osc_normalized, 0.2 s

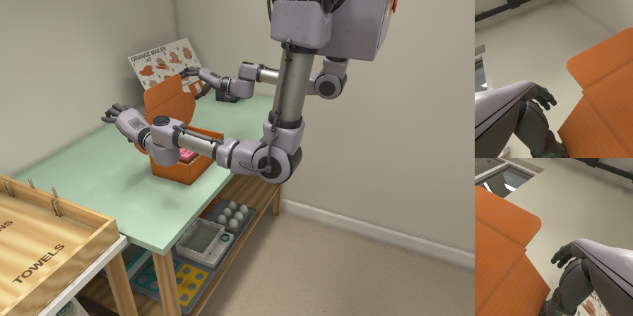R 590 -190 952, 83 25 -50, 49 10 87, 75, tips 13 2 125, 25 91 126, 5 92 126, -15 92 122, -37 91 108. L 589 165 952, 83 -24 -50, -49 9 -86, 74, tips 13 -2 124, 25 -91 125, 5 -92 125, -15 -92 122, -37 -89 109. Base. Camera -143 859 1430, 38 -76 -53, -90 -44 -1

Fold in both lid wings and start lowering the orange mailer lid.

[-0.090, 0.026, -0.003, 0.000, 0.000, 0.000, -0.55, 0.000, 0.000, 0.000, 0.000, 0.000, 0.000, 0.000, 0.000, 0.000, 0.000, 0.000, 0.000, 0.000, 0.000, 0.000, -0.033, -0.008, -0.001, 0.000, 0.000, 0.000, -0.54, 0.000, 0.000, 0.000, 0.000, 0.000, 0.000, 0.000, 0.000, 0.000, 0.000, 0.000, 0.000, 0.000, 0.000, 0.000, 0.000, 0.000, 0.000]
